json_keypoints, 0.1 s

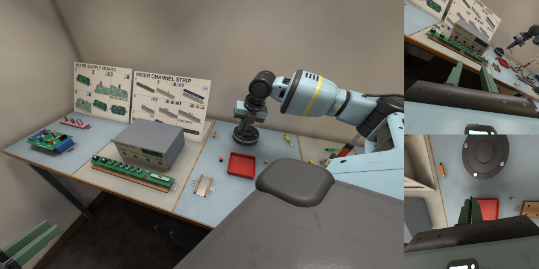R 438 -510 136, 20 -2 -98, -73 -67 -14, 4. L 490 133 129, 45 -87 -21, -81 -49 31, 40. Base. Head -40 40. Camera 153 -55 534, 59 -49 -64, -64 -76 0
{"right": {"points": [413.3, -507.9, 253.0, 446.7, -502.2, 137.2, 429.0, -518.4, 133.9]}, "left": {"points": [436.7, 237.4, 154.1, 465.9, 118.2, 138.1, 515.0, 148.1, 119.4]}, "base": [0.0, 0.0, 0.000], "head": [-0.700, 0.696]}

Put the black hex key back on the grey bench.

{"right": {"points": [409.3, -458.1, 252.2, 453.4, -450.4, 140.4, 440.4, -465.3, 136.0]}, "left": {"points": [448.0, 217.1, 151.8, 476.3, 97.9, 134.3, 525.4, 127.6, 115.5]}, "head": [-0.697, 0.697]}
